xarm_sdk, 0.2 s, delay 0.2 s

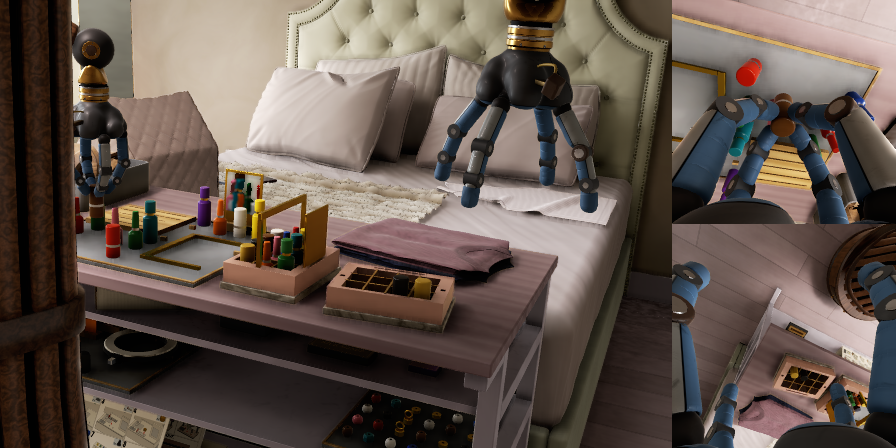R 413 -501 327, 0 0 -100, 0 100 0, 195, tips 0 -110 179, 109 0 179, 0 109 179, -109 0 179. L 401 436 144, 1 0 -100, -96 28 0, 22, tips 0 20 178, 21 0 178, 0 -22 178, -21 0 179. Base. Camera -594 -1002 553, 75 60 -26, 64 -77 6
right.set_servo_cartesian([413.4, -500.5, 326.6, 180.0, -0.1, 180.0])
right.set_gripper_position(850)
right.move_thumb(0.0, -109.6, 178.9)
right.move_index(109.4, 0.0, 179.0)
right.move_middle(0.0, 109.4, 179.0)
right.move_ring(-109.4, 0.0, 179.0)
left.set_servo_cartesian([401.0, 436.2, 144.4, -179.7, 0.1, -106.1])
left.set_gripper_position(97)
left.move_thumb(0.0, 19.6, 178.4)
left.move_index(21.4, 0.0, 178.3)
left.move_middle(0.5, -22.4, 178.5)
left.move_ring(-20.7, 0.2, 178.5)
base.move(0.0, 0.0, 0.0)

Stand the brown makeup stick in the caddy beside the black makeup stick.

right.set_servo_cartesian([414.2, -501.1, 326.1, 179.9, -0.1, 180.0])
left.set_servo_cartesian([430.2, 325.8, 186.0, -180.1, 0.1, -106.9])
left.set_gripper_position(34)
left.move_thumb(0.0, 5.7, 170.8)
left.move_index(0.5, 0.1, 166.3)
left.move_middle(0.4, -0.1, 165.9)
left.move_ring(0.7, -0.1, 165.6)
base.move(0.0, 0.1, 0.0)
